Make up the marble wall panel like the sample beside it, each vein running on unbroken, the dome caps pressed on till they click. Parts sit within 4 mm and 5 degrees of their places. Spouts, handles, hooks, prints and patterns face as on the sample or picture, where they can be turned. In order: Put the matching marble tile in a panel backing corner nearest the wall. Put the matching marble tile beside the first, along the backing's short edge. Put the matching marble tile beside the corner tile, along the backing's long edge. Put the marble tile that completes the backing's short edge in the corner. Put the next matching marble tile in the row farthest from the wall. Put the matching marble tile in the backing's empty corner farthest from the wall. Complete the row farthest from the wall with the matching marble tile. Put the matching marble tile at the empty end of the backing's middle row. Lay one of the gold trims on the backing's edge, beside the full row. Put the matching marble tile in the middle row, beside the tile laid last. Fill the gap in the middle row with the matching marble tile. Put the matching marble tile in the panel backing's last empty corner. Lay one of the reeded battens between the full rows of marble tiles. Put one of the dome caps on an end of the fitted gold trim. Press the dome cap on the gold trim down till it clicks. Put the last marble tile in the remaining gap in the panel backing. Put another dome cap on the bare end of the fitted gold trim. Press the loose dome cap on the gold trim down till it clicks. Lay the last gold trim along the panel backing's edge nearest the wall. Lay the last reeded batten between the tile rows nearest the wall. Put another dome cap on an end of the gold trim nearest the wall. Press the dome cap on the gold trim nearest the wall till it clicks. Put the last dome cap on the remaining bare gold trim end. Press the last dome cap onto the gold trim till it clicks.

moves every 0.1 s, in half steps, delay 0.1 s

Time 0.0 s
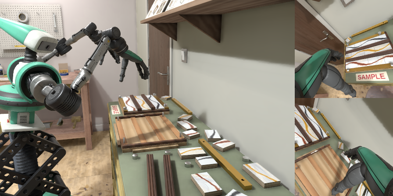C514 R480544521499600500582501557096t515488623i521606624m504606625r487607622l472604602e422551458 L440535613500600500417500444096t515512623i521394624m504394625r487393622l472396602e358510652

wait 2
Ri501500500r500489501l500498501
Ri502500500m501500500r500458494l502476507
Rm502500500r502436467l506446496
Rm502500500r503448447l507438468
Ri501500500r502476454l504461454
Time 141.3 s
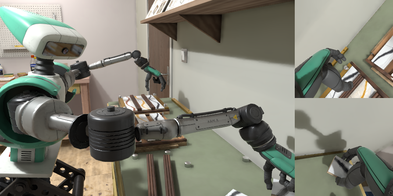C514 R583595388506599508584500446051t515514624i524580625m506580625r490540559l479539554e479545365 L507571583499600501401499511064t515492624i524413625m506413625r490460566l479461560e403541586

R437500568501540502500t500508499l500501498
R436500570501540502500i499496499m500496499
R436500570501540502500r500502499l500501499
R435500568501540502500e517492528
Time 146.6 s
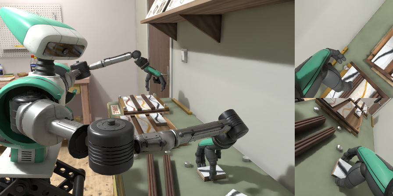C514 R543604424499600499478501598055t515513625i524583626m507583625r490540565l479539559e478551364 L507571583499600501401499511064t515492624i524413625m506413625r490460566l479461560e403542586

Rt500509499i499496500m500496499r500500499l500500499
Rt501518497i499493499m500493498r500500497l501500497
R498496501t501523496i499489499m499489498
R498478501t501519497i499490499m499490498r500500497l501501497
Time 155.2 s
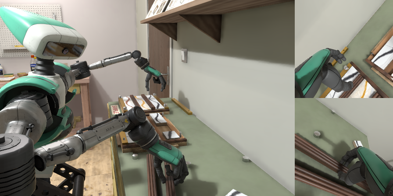C514 R512599407500600500600500498019t515531624i524565625m506565625r490540563l479539556e440547335 L507571583499600501401499511064t515492624i524413625m506413625r490460566l479461560e403541586

R497422539499498498500t502521493i498488497r500500497l500500498
R495434564499494498500t502520493i499489497m499490496l500500498
R492458588499494496500t502519494r500501497l500501498e576466537 Le501500502
R490480602499494496500t502518494i499490497m500491497l500501498e588460548
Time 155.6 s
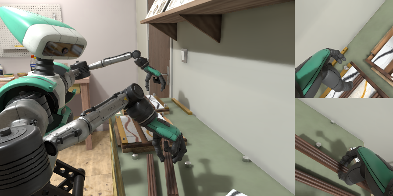C514 R511584414501600499600499500019t515530624i523564625m506564625r490540559l479540554e447543338 L507571583499600501401499511064t515492624i524413625m506413625r490460566l479461560e403541586

R485494607500494494500t502517495r500501498e587462559
R480500609501492496500m500492497e587470569
R475498606500492494500t502516495i499491497r499501499l500501499e581470577
R470500606500494494500t502515495m499493497e577472585
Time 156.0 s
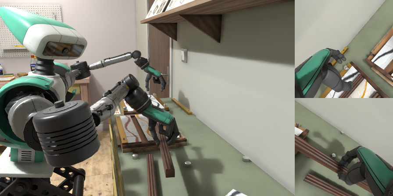C514 R508582436505600499600496505019t515530624i524564625m507564625r491541557l479541552e465536350 L507571583499600501401499511064t515492624i524413625m506413625r490460566l479461560e403542586

R468498604503494495500i499492497r499501499e568476590
R466500605503492495500r500501499e560478599
R463500604501492496500t502517495e553480603
R463498604501492496500t502519494i498491498m500492497e543480612
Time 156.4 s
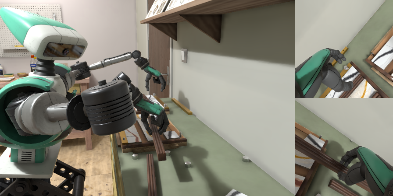C514 R502582457509600499599491509019t515530624i524564625m506564625r490542556l478542551e480530369 L507571583499600501401499511064t515492624i524413625m506413625r490460566l479461560e403542586

R465498603503494495500t502520493i498490497m500491496
R466500605502494493500
R465500603502492493500t502519494m499491497
R463500604501492496500e505490611
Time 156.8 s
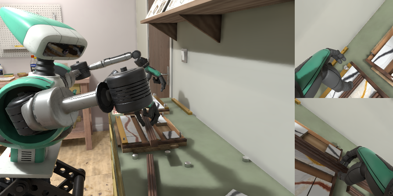C514 R495582479513599500598488514019t515530624i523564625m507564625r490542556l478542551e488528393 L507571583499600501401499511064t515492624i524413625m506413625r490460566l479461560e403542586

R463498604503492495500
R463498602502494493500
R465506595503494495500
R470516587503494495500t502518495i499491498m500492497e481510588
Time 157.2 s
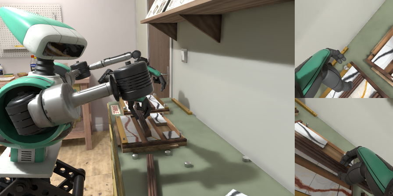C514 R488582501517599502597483519019t515530624i523564625m506564625r490542556l478542551e488527416 L507571583499600501401499511064t515492624i524413625m506413625r490460566l479461560e403542586

R481528558e485510559
R490536528e497528530
R498528507502498499500t501516495i499491497m499493497
Rt501515495i499492497
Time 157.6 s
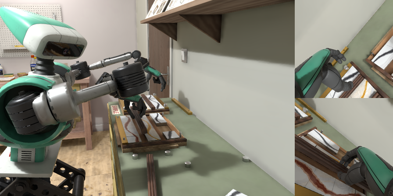C514 R483587514519598503596481521019t515530624i524564626m507564625r490542556l478542551e485530430 L507571584499600501401499511064t515492624i524413625m506413625r490460566l479461560e403542586

Rt501514496m500494498
Ri499493498
R497500499t502516495i499492498m500493497
R499508496498500501500
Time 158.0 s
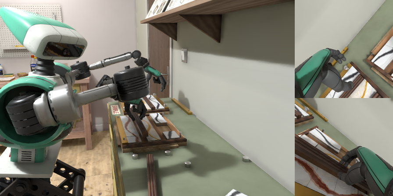C514 R483589514519598503596481522020t515529624i524564625m507564625r490542556l478542551e485532430 L507571583499600501401499511064t515492624i524413625m506413625r490460566l479461560e403542586

R500516494e503518501
R501520496497502499500e503522503
R501518497
R497512499498500501500
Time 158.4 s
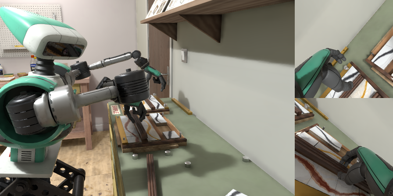C514 R483592513519598502596481522019t515530624i524564625m507564625r490542556l478542551e486534430 L507571583499600501401499511064t515492624i524413625m506413625r490460566l479461560e403542586

R496504499499500504500
R498502501496500514500
R506504500493500523500
R509504501493500525500
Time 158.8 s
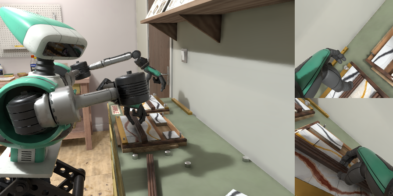C514 R483594513515599500596485522019t515530624i524564625m507564625r490542556l478542551e486536430 L507571583499600501401499511064t515492624i524413625m506413625r490460566l479461560e403542586

R507504502493500519500
R504502505495500510500
R500500508
R499502504503500501500
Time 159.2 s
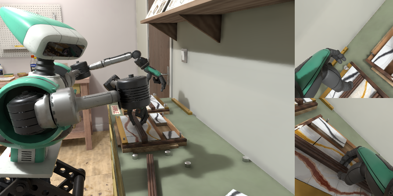C514 R484595514501600495598500522019t515530624i524564625m507564625r490542556l478542551e487538429 L507571583499600501401499511064t515492624i524413625m506413625r490460566l479461560e403542586

R500506500504500501500
R499508498
R499506498
hold
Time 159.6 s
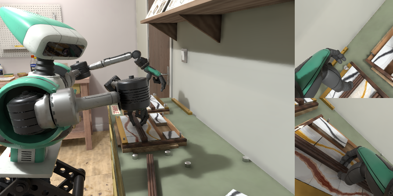C514 R484596514501600497598500522019t515530624i524564625m506564625r490542556l478542551e487539429 L507571583499600501401499511064t515492624i524413625m506413625r490460566l479461560e403542586

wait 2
R501502497t501509498i499495499m500496499
R499504498t500502500i500499500m500499500
Rt500499500i500501500m500501500
R500504500t500499500i500502500m500502500
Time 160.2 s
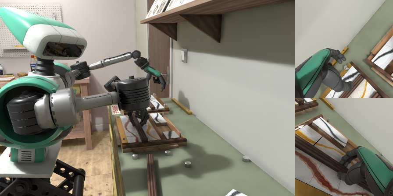C514 R484597514501600497598500522020t515529624i524564626m507565626r490542556l478542551e487539429 L507571583499600501401499511064t515492624i524413625m506413625r490460566l479461560e403542586

Rt500498500i500503500
R500500500t500497500i500503500m500503500
R499486498500500500500t500495500i500505500m500503500
R499470496500498500500t500495500i500505500
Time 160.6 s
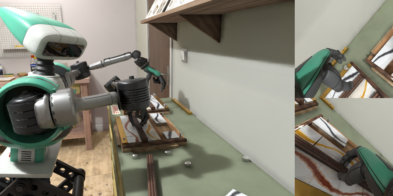C514 R484597514501600497598500522024t515528624i524566625m507567626r490542556l478542551e487539429 L507571583499600501401499511064t515492624i524413625m506413625r490460566l479461560e403542586

R494466481502488499500t500497500i500503500m500502500r500498502l500499501
R487474464503478501500t500499500i500501500r500498506l500499503e513484448
R485484452501470502500i500499500r500500505l501497504e515488433
R485492446500466500500r500500504l501498506e514494422
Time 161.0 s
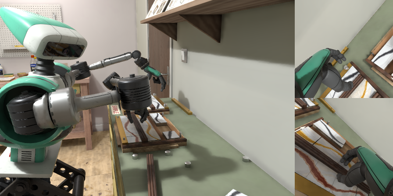C514 R483591511501600498595500530032t515523624i524571625m507570626r490541558l478541552e488537423 L507571584499600501401499511064t515492624i524413625m506413625r490460566l479461560e403542586

R483496445500464500500r500500502l500500503e510498419
R481498447501464502500r500500502l500500503e505502423
R483498451501466502500r500500502e501504424
R486498454501470502500r500500502
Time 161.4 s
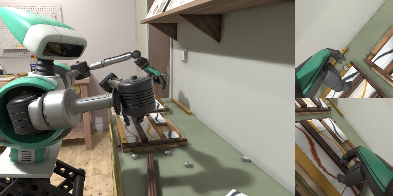C514 R479590500500600499585500553032t515523624i524570625m507570626r490541563l478540557e490536407 L507571583499600501401499511064t515492624i524413625m506413625r490460566l479461560e403542586

R488498462501478502500r500500502l501500502
R490498474501484502500r500500502
R496498489
Rr500499501
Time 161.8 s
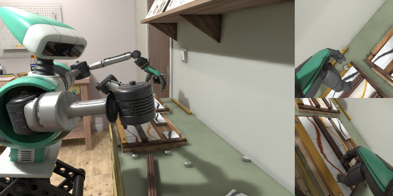C514 R476590492499600500574501567032t515523624i524570625m507570626r490541565l479539559e490537395 L507571583499600501401499511064t515492624i524413625m506413625r490460566l479461560e403542586

R500500500500500500500
hold
hold
B500492500
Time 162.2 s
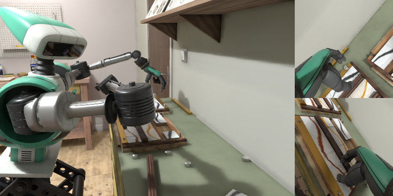C514 R476590491499600500574501568032t515523624i524570625m507570626r490540566l479539560e490537394 L507571583499600501401499511064t515492624i524413625m506413625r490460566l479461560e403542586

B500479500
B499463500
B499452500
B499445500
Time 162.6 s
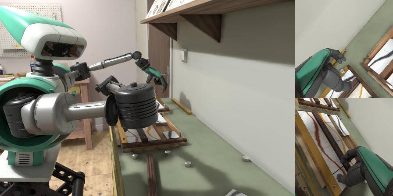C514 R478590482499600499574501568032t515523624i524570625m507570626r490540566l479539560e491537387 L509572575499600500401499511064t515492624i524413625m506413625r490460566l479461560e404542579

B500445500
B499450500
B499460500
B500473500
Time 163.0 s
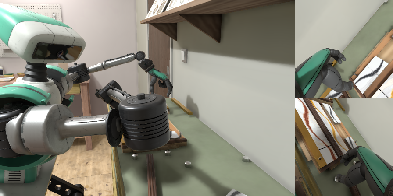C514 R483590459499600500574500568032t515523624i524570625m507570626r490540566l479539560e496537364 L514571551499600501401499511064t515492624i524413625m506413625r490460566l479461560e409542557

B500488500
hold
hold
hold
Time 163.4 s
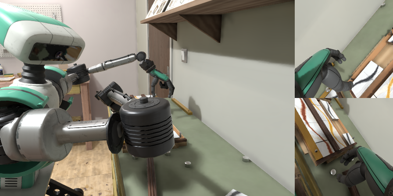C514 R484590455499600500574501568032t515523624i524570625m507570626r490540566l479539560e497538357 L514571547499600501401499511064t515492624i524413625m506413625r490460566l479461560e410542550

hold
hold
hold
hold
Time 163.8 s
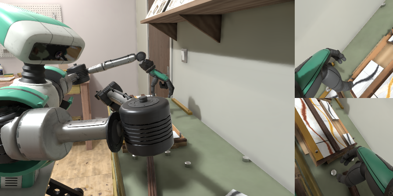C514 R484590455499600500574501568032t515523624i524570625m507570626r490540566l479539560e497537358 L514571547499600501401499511064t515492624i524413625m506413625r490460566l479461560e410542550

hold
hold
hold
R499518498
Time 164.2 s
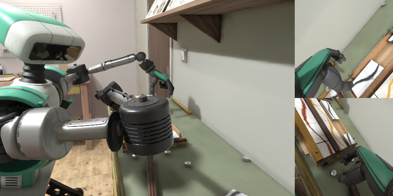C514 R484590455499600500574501568032t515523624i524570625m507570626r490540566l479539560e497537358 L514571547499600501401499511064t515492624i524413625m506413625r490460566l479461560e410542550

R499540498
R499554496
R499556496t500503500i500498500m500497500
R499550496
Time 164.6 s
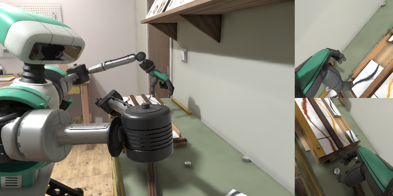C514 R484598454499600500574501568032t515523624i524570625m507570626r490540566l479539560e497541357 L514571547499600501401499511064t515492624i524413625m506413625r490460566l479461560e410542550

R499540498499500498500t500508499i499496500m499496499r500500498l500500498e501514504
R500526500t500503500i500496500m500496500r499500500l499500500
R500512500t500504500i500495500m500495500r500500501l500500501
R500504500i500495500m500495500r500500501l500500501
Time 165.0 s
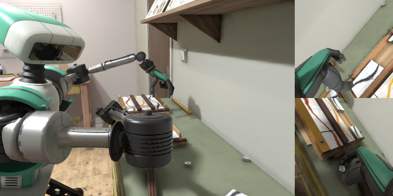C514 R483605454500600500574500568022t515529624i523566625m506566625r490540565l478539559e498545358 L514571547499600501401499511064t515492624i524413625m506413625r490460566l479461560e410542550

Rt500503500i500496500
Rt500499500i500499500m500499500
Rt500504499i500498499m500498499r500500499l500500499
Rt500508498i499496499m500496499r500500497l501500497
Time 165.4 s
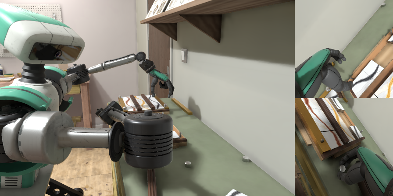C514 R483605454500600500574500568018t515529624i524562626m506562625r490540566l478539560e498545358 L514571547499600501401499511064t515492624i524413625m506413625r490460566l479461560e410542550

R500498500t501511497i499495498m500495498
R499482498r500500497
R498462501i500495499m500494498r500500497l501500497
R494440508
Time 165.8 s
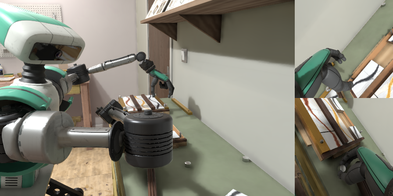C514 R483603454500600499574500568014t515532624i523561625m506561625r490540563l479539557e498545358 L514571547499600501401499511064t515492624i524413625m506413625r490460566l479461560e410542550

R488430521i499495499r500500497
R476438543t500509498r500500497l500500498e502464554
R463458564e502468579
R456482574r500501497l500501498
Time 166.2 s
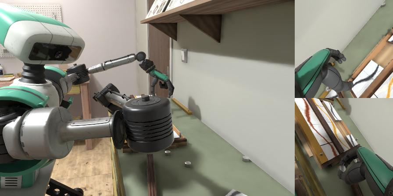C514 R480591460500600499574500568014t515531624i523561625m507561625r490540559l479539554e498539363 L514571547499600501401499511064t515492624i524413625m506413625r490460566l479461560e410542550

R456496574
R466506559
R476508539t501508498i500496499m499496498r499501499l500501499
R487506519
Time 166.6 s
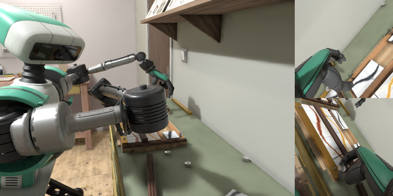C514 R472590474500600499574501568014t515531624i523561625m507561625r490540557l479540552e497537381 L514571547499600501401499511064t515492624i524413625m506413625r490460566l479461560e410542550

R495502506t501507498r500501499l500501499
Rm500497499r500502499l500501499
Ri499497499
hold
